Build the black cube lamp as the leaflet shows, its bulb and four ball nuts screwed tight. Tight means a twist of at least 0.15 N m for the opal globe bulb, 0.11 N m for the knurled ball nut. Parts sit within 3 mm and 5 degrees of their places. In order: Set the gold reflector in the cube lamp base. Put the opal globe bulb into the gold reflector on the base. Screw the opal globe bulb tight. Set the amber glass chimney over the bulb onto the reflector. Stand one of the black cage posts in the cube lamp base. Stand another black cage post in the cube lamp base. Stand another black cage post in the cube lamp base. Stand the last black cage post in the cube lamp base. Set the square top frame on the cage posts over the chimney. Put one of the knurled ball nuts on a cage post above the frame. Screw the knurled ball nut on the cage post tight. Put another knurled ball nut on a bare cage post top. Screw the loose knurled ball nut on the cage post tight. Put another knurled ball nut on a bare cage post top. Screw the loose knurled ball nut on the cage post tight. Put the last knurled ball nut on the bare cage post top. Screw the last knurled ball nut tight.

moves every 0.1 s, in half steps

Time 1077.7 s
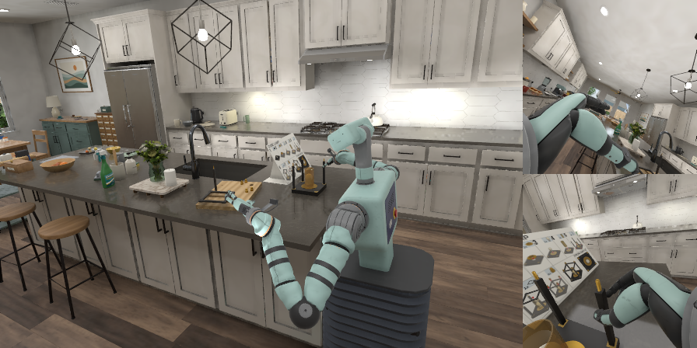C517 R591655760431561538549500587015t513520604i512559606m505536562e660643669 L473616549493506600591542504081t513510603i518411604m503411605e521673456

hold
R514484491
R527468483
R529452481500496500500
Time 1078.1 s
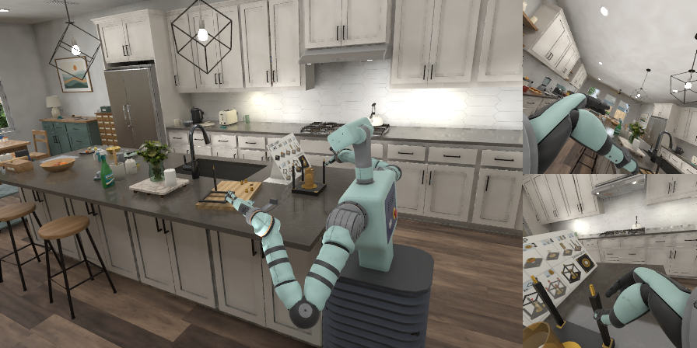C517 R595651758431561538549501587015t513520604i512559606m505536562e663642668 L473616549493506600591542504081t513510603i518411604m503411605e521673456

R521438481500492500500
R499432472500488498500
R474436461500484498500e506470500
R450462444500482498500e504480500
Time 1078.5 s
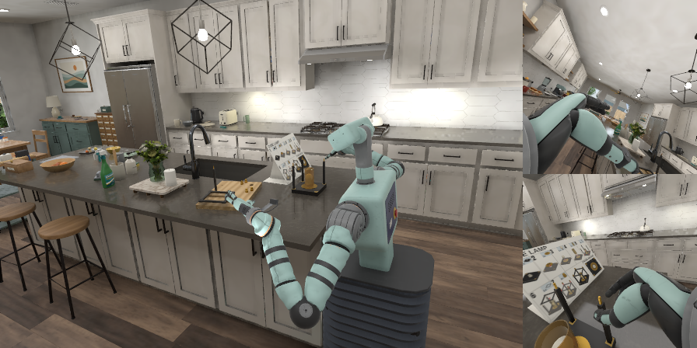C517 R592638751428562531540500592015t513520604i512559606m505536562e665637667 L474616549493506600591542504081t513510603i518411604m503411605e521673456

R437488429500482498500e504492498
R433502423500482500500e500500500
R431504421500482500500e498496502
R431506421500482500500
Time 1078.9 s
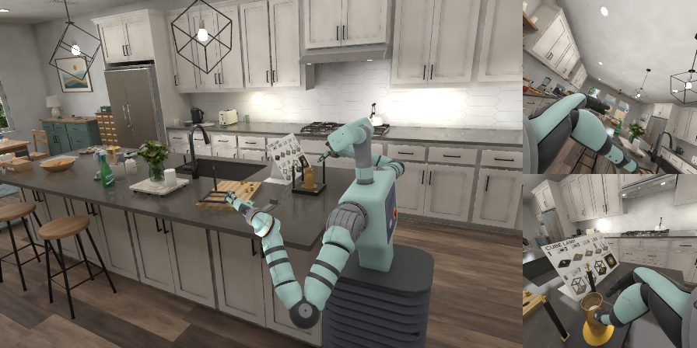C517 R577639734425563522528499596015t513520604i512559606m505536562e666636667 L473616549493506600591542504081t513510603i518411604m503411605e521673456

R431504421498480498500
R431504421498480498500
R430504421498482500500
R430504421500482500500
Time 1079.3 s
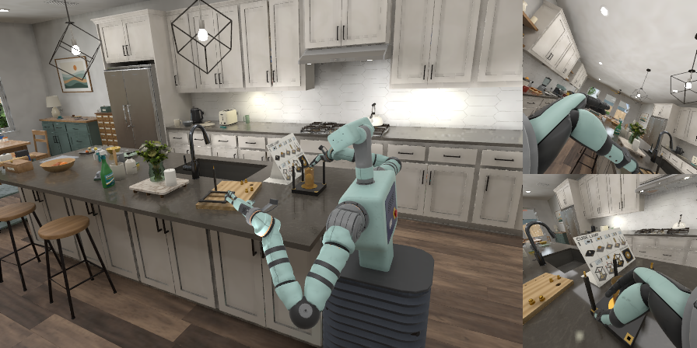C517 R562641717424564512515500599015t513520604i512559606m505536562e662632670 L473616549493506600591542504081t513510603i518411604m503411605e521673456

R431504421500482500500
R437504425498482500500e473456517
R443502433498484500500
R450502444498486500500
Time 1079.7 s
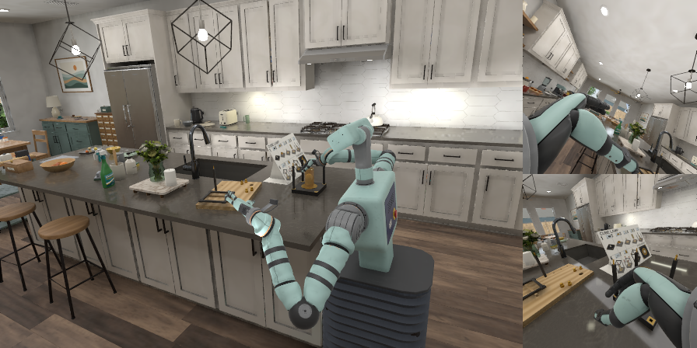C517 R548642701423564502503500600015t513520604i512559606m505536562e656623673 L473616548493506600591542504081t513510603i518411604m503411605e521673456

R464500456500490500500
R483498475500494500500
R496496492
hold
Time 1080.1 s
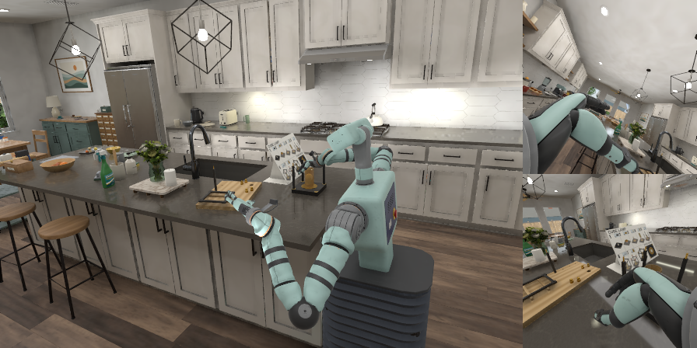C517 R545642697423564500499500600015t513520604i512559606m505536562e653618675 L473616548493506600591542504081t513510603i518411604m503411605e521673456

hold
hold
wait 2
R502498500
hold
